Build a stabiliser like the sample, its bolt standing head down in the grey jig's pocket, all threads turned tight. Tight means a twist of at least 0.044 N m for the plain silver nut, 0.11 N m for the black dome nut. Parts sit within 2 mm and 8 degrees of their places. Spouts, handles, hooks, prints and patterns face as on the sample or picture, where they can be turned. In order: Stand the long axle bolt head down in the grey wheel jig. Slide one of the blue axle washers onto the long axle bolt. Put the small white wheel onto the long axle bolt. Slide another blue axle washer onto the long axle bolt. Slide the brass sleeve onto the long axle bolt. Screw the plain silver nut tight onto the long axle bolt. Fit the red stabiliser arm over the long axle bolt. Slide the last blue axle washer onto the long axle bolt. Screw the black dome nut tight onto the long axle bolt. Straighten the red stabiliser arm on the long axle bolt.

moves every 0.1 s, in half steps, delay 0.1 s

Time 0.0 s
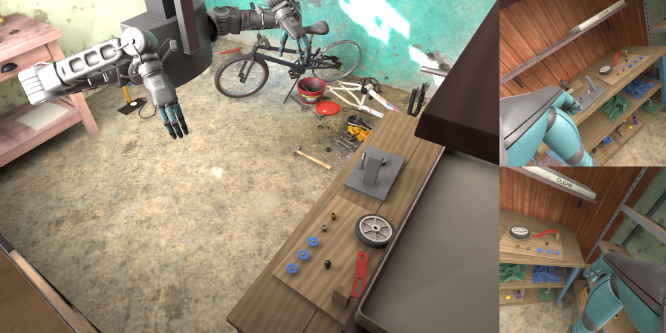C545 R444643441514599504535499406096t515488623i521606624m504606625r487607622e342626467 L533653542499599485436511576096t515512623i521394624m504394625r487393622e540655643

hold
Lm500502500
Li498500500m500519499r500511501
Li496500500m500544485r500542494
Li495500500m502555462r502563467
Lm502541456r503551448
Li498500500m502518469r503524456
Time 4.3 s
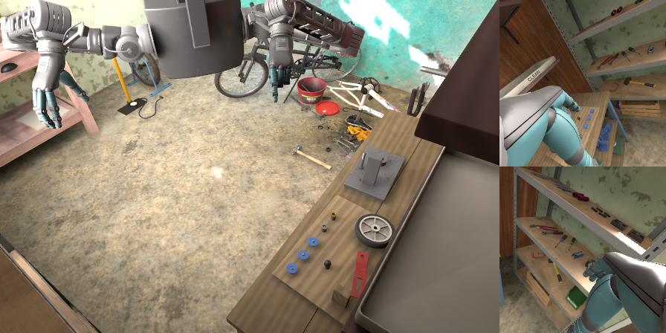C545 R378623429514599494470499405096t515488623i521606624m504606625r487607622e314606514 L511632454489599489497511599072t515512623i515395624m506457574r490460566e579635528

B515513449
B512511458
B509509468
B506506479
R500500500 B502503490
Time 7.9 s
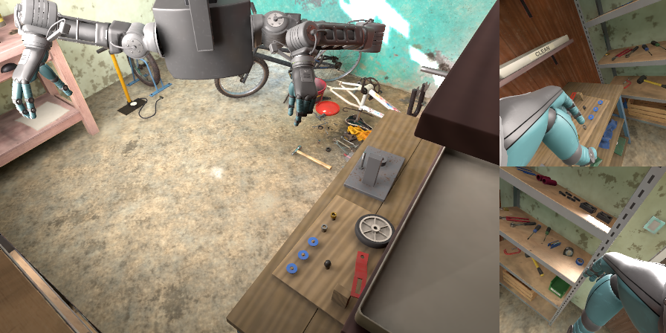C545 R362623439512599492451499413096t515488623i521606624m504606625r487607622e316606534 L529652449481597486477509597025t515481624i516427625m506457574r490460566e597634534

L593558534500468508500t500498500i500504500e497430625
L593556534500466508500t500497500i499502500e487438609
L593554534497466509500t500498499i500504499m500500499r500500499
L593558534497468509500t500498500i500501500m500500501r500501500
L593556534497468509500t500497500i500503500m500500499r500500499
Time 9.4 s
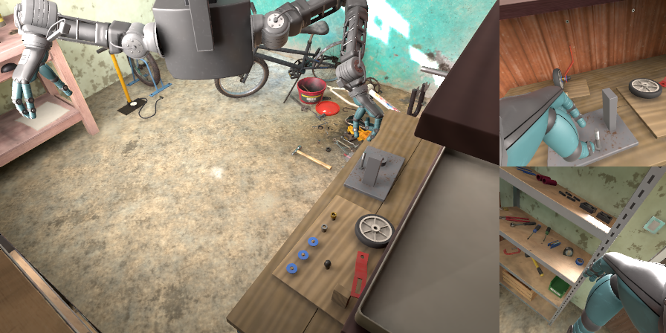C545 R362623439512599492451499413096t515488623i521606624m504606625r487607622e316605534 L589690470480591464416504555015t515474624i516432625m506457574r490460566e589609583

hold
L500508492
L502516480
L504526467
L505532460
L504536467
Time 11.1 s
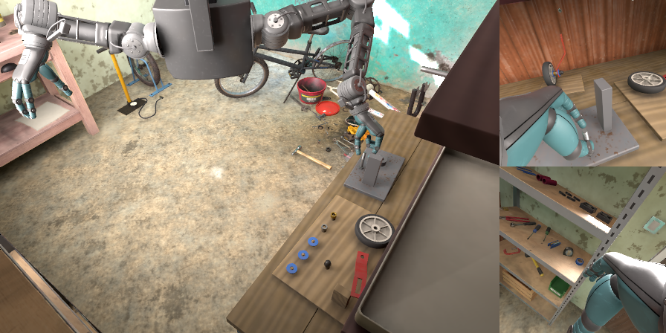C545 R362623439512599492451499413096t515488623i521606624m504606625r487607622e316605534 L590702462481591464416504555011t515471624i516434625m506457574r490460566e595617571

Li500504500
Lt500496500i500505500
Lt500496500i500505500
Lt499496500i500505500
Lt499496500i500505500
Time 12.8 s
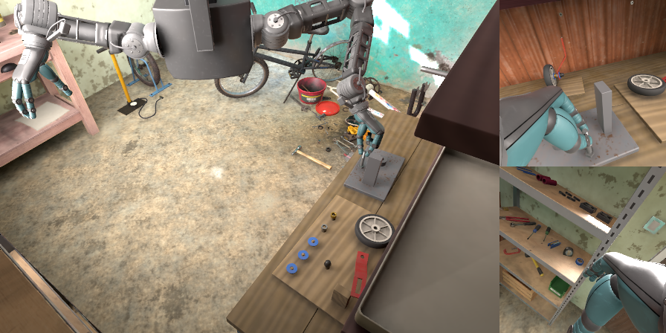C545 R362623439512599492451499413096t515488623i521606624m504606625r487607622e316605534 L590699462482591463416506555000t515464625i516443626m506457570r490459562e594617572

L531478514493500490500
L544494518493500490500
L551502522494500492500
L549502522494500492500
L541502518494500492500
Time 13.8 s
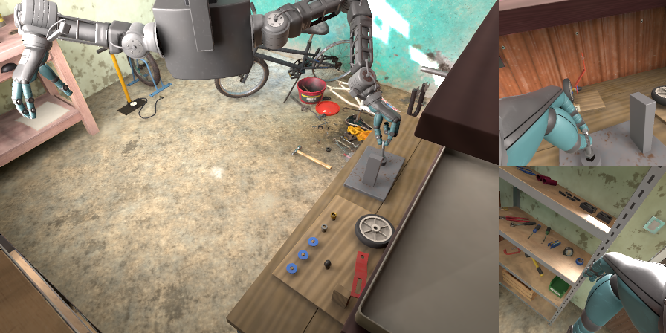C545 R362623439512599492451499413096t515488623i521606624m504606625r487607622e316605534 L606695468493589455418521553000t515464625i516443626m506457570r490459562e590614582

hold
hold
L501502499500492500500
L501506499497484500500
L499508499497486500500
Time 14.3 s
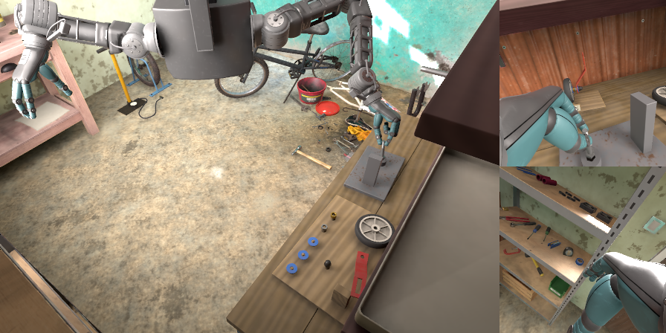C545 R362623439512599492451499413096t515488623i521606624m504606625r487607622e316605534 L606696469494589455417521552000t515464625i516443626m506457570r490459562e591615582

L500506500499492501500
L497504503
L496502504
L494502503
L496502501
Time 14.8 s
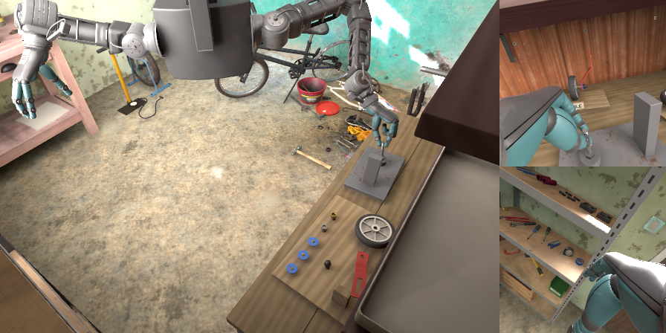C545 R362623439512599492451499413096t515488623i521606624m504606625r487607622e316605534 L606697469497588453413521545000t515464625i516443626m506457570r490459562e591617581

L500502500503500503500
L504504499506500506500
L508504494509500511500
L514502491510500515500
L514502491510500515500
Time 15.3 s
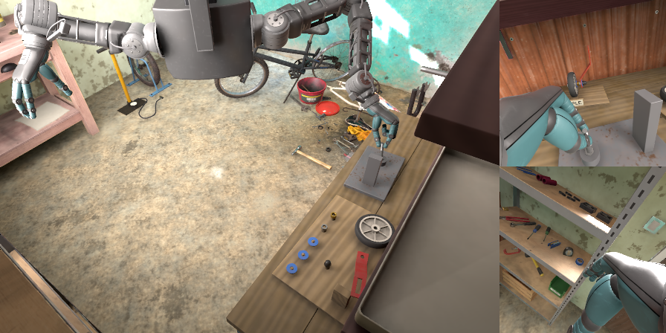C545 R362623439512599492451499413096t515488623i521606624m504606625r487607622e316605534 L606698469493590457413515546000t515464625i516443626m506457570r490459562e592616580

L513502493509500514500
L506500494506500508500
hold
hold
hold
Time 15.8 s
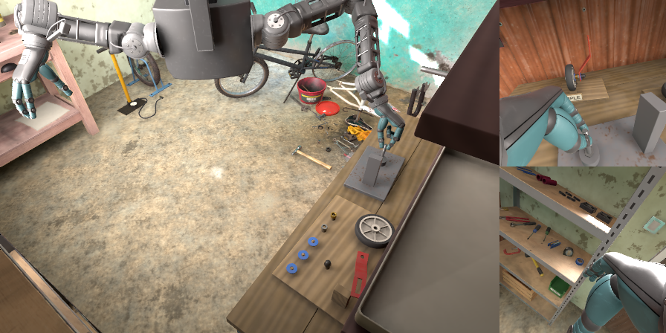C545 R362623439512599492451499413096t515488623i521606624m504606625r487607622e316605534 L608698467484591462412504547000t515464625i516443626m506457570r490459562e592613577

Lt501498499i500503499
Lt500499500i500501500
Lt500502500i500498500
Lt500504500i500496500
Lt500510500i499489499m500500501r500500501
Lt500509499i499490499m500500502r500501503
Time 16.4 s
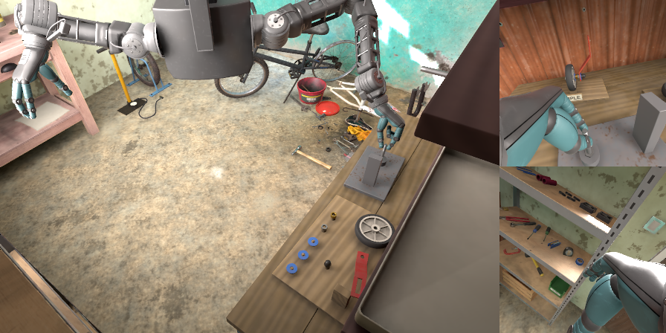C545 R362623439512599492451499413096t515488623i521606624m504606625r487607622e316605534 L608698467484591462412504547002t515466625i516442626m506457570r490459562e592613577

Lt500505499i499494499m500500502
Lm500500502r500501503
Lt500499500i500501500m500500502
Lm500500502
L500496500
L500486500
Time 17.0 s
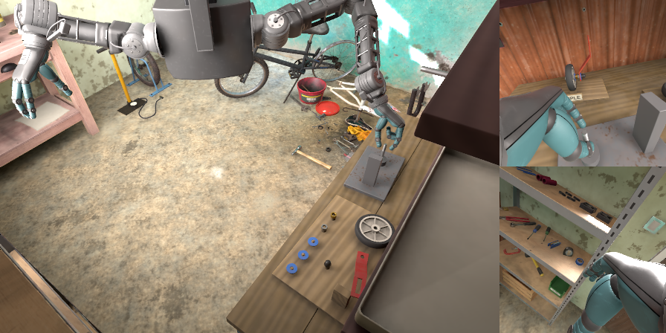C545 R362623439512599492451499413096t515488623i521606624m504606625r487607622e316605534 L608698467484591462412504546013t515473624i515433625m506457573r490460566e592613577

L496472496
L490460487
L486460483
L486470483
L488484489
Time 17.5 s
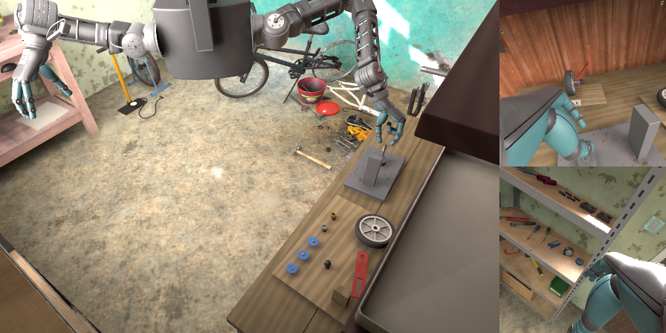C545 R362623439512599492451499413096t515488623i521606624m504606625r487607622e316605534 L606691465485591462412504546013t515473624i515433625m506457574r490460566e592611578

L494494494
hold
hold
Lt500501500i500498500
Lt500509502i499489502
Lt500523502i499475501
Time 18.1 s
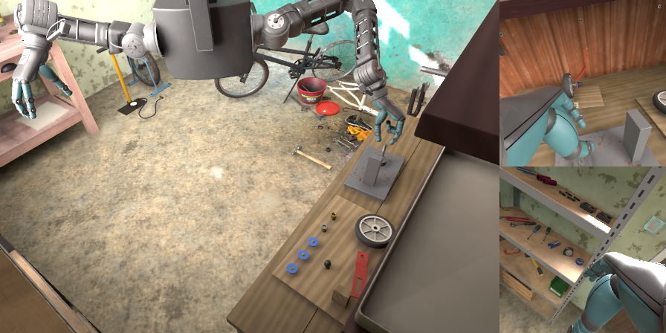C545 R362623439512599492451499413096t515488623i521606624m504606625r487607622e316605534 L605689463485591462412504546013t515473624i515433625m506457574r490460566e592612577

Lt500533500i500467499
Lt500530497i501473497
hold
Li500495498
hold
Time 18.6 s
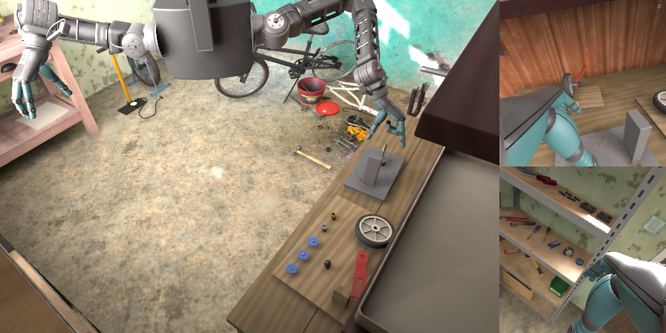C545 R362623439512599492451499413096t515488623i521606624m504606625r487607622e316605534 L605689463485591462412504546068t515510624i515396624m506457574r490460566e592612577

hold
hold
L494486494500502500500t500490501i500516500
L487474485t500489501i500519497
L467464465501504501500t500487501i500517493
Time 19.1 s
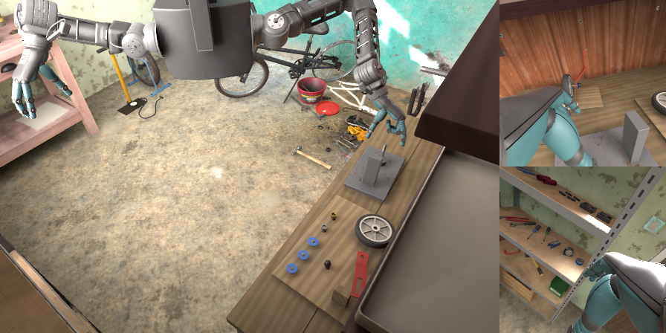C545 R362623439512599492451499413096t515488623i521606624m504606625r487607622e316605534 L604687463484591462412504547061t515507624i515405624m506457574r490460566e592611577

L447464446501504501500t500489496i501514484
L434476431500506500500t500488489i501511487
L428490422500506500500t501487483i501504492
L422498420500506500500t500490486i500502498
L422502420500504500500t500495496i500502499
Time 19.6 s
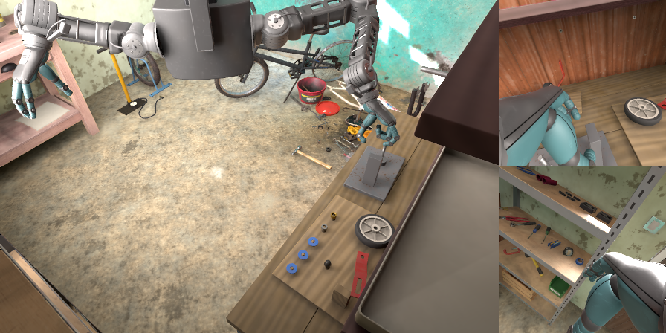C545 R362623439512599492451499413096t515488623i521606624m504606625r487607622e316605534 L589681446482591464414503551031t516486611i516424608m506457574r490460566e596618565

L423510421500504500500t499500504i501506499m500500498r500500498
L423518421500506500500t500497498i500501500m500500501r500500501
L425528422500506500500t500499498i500501500m500500499r500499500
L426536424500506500500t501499495i500498500m500500501r500500501
L429542426500506500500t501499498
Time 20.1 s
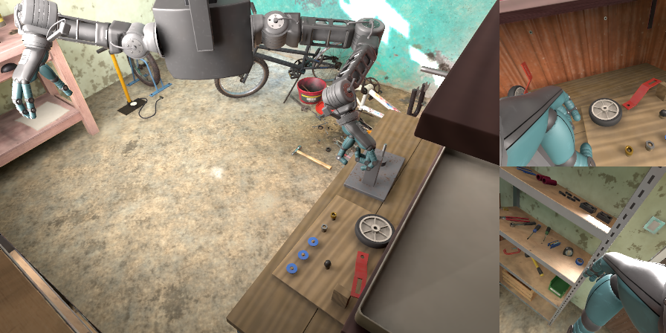C545 R362623439512599492451499413096t515488623i521606624m504606625r487607622e316605534 L568686425480592465417503555025t516482608i517427607m506457574r490460566e598635540

L429544426499506499500i500499500
L429544426499504499500e460548412
L429544426500504500500
L429544426500506500500
L429544429500506500500
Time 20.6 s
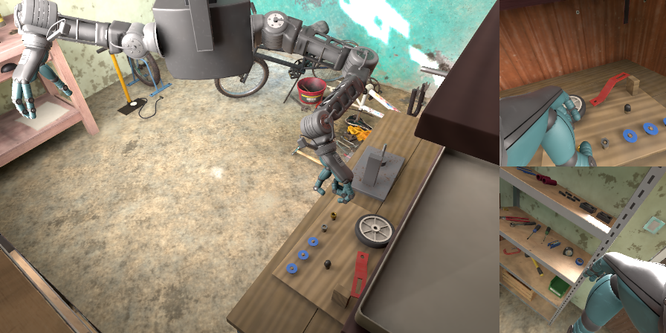C545 R362623439512599492451499413096t515488623i521606624m504606625r487607622e316605534 L549698405479592467419503559024t517480606i517426607m506457574r490460566e588650516

L431542431500506500500
L438540435
L455532454499504499500
L473522474
L491512489
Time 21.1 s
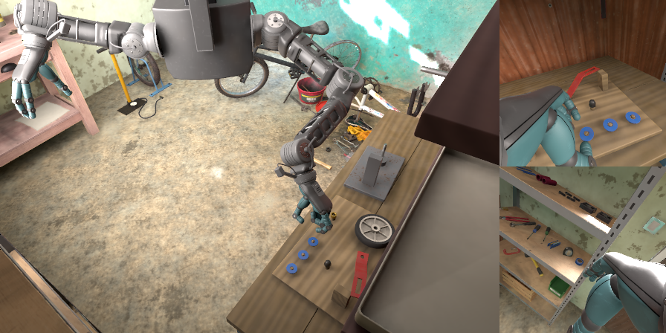C545 R362623439512599492451499413096t515488623i521606624m504606625r487607622e316605534 L534708389478592468422503563024t517480606i517426607m506457574r490460566e573659499

L499506496500500500500
hold
hold
L507510496
L514522491
L518534487e496500496
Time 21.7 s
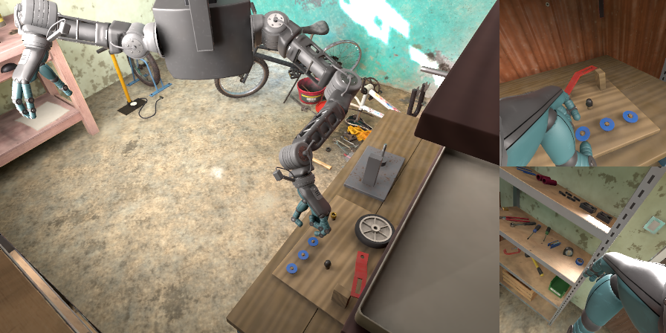C545 R362623439512599492451499413096t515488623i521606624m504606625r487607622e316605534 L534710388478592468422503563024t517480606i517426607m506457574r490460566e572660498

L520540485e493504496
L514536488
L506528497
L500514500
L500504500
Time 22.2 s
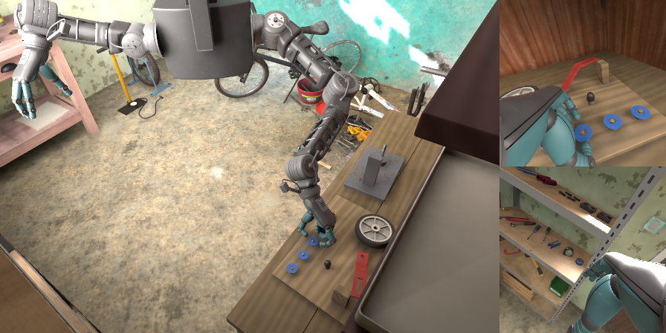C545 R362623439512599492451499413096t515488623i521606624m504606625r487607622e316605534 L538719385478592468423503563024t517480606i517426607m506457574r490460566e570662497

hold
hold
Lt500496500i500505500
hold
hold
Lt500497500i500505500
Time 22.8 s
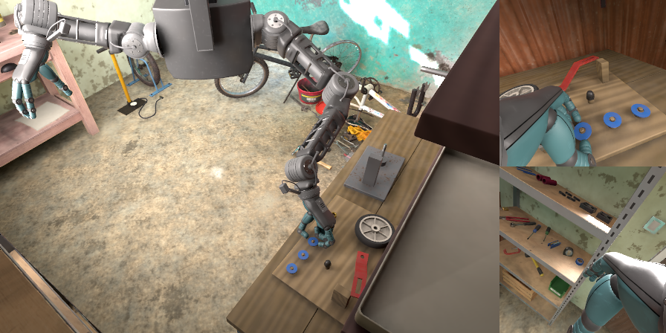C545 R362623439512599492451499413096t515488623i521606624m504606625r487607622e316605534 L537719385478592468422503563019t517477606i517430607m506457574r490460566e570662497

hold
Lt501498500i501505500
Lt501498500i501505500
Lt501497500i500500501
Lt500496500i500499500
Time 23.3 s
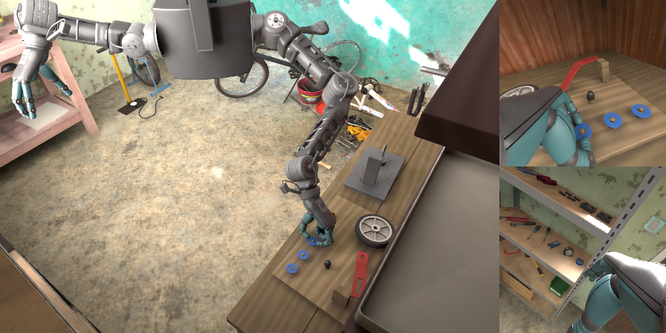C545 R362623439512599492451499413096t515488623i521606624m504606625r487607622e316605534 L538719385478592468422503563013t518474606i518435608m506457574r490460566e570662497

Lt500500499i500502499
Lt500499499i501505498m500500497r500500497
hold
Lt500497499m500500497r500500497
Lm500500497r500500497
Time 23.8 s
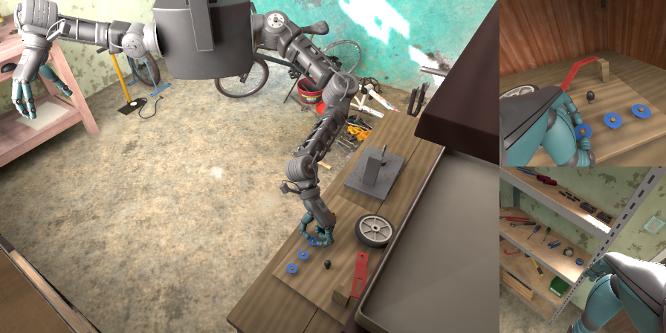C545 R362623439512599492451499413096t515488623i521606624m504606625r487607622e316605534 L538719385478592468422503563013t518473606i518435608m506457572r490460563e570662497

Lm500500497r500500497
Lm500500497r500500497
hold
L500496500m500500497r500499498
L500486500
